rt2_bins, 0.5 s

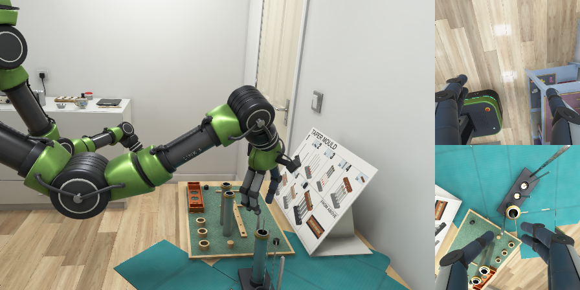R 759 -175 1047, 0 -1 -100, -79 -61 0, 43, tips 0 -31 146, 12 30 146, -12 30 146. L 441 594 749, 1 1 -100, 96 -28 1, 126, tips 0 75 145, 12 -74 147, -12 -74 147. Base. Camera 532 -807 1407, 17 93 -33, 98 -17 5

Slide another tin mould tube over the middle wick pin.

0 115 214 105 128 128 128 167 128 128 128 128 128 128 128 128 128 128 128 128 128 128 128 0 128 128 128 128 128 128 128 128 128 128 128 128
